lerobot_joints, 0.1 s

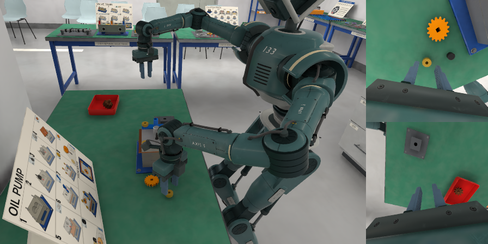R joints 107 51 -109 86 -79 86 94, 515 -313 204, 0 0 -100, 88 47 0, 27. L joints 77 51 -94 97 79 -76 1, 466 252 45, 1 0 -100, -73 -68 0, 40. Torso joints 382. Base. Camera 544 818 638, -16 -84 -52, -99 16 4
{"right_j1.pos": 107.2, "right_j2.pos": 50.9, "right_j3.pos": -109.1, "right_j4.pos": 85.8, "right_j5.pos": -78.8, "right_j6.pos": 85.5, "right_j7.pos": 94.4, "right_grip.pos": 24, "left_j1.pos": 76.6, "left_j2.pos": 50.5, "left_j3.pos": -94.5, "left_j4.pos": 97.0, "left_j5.pos": 79.5, "left_j6.pos": -76.1, "left_j7.pos": 0.8, "left_grip.pos": 37, "t1.pos": 382.1, "forward.pos": 0.0, "left.pos": 0.0, "turn_left.pos": 0.0}

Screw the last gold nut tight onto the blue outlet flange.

{"right_j1.pos": 107.2, "right_j2.pos": 50.8, "right_j3.pos": -109.1, "right_j4.pos": 85.8, "right_j5.pos": -78.8, "right_j6.pos": 85.6, "right_j7.pos": 94.4, "right_grip.pos": 24, "left_j1.pos": 76.3, "left_j2.pos": 50.3, "left_j3.pos": -94.6, "left_j4.pos": 96.6, "left_j5.pos": 79.2, "left_j6.pos": -75.7, "left_j7.pos": 0.6, "left_grip.pos": 37, "t1.pos": 382.0, "forward.pos": 0.0, "left.pos": -0.1, "turn_left.pos": 0.0}
